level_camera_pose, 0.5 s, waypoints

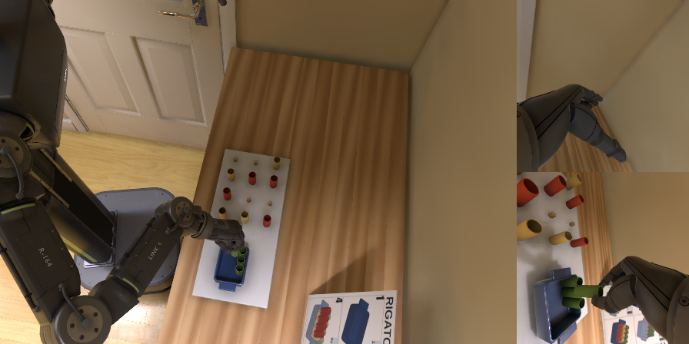R -40 1039 273, 22 87 -45, 92 -3 39, 7, tips 13 26 104, 13 54 105, 6 38 53, -8 34 48, -18 34 44. L -36 635 702, 79 34 -50, -47 -19 -86, 81, tips 13 10 103, 18 -89 104, 3 -89 105, -11 -90 102, -24 -88 86. Camera 1165, 2 91 42, 100 -2 0
R490760318522587455592497539007t500500500i500500500m500500500r500500500l500500500 L491659426579534450453481414081t500500500i500500500m500500500r500500500l500500500

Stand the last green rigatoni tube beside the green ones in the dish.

R490760304515587452597497525000t501511497i502490497r499501499l500501499 L491659425579534450454481413081
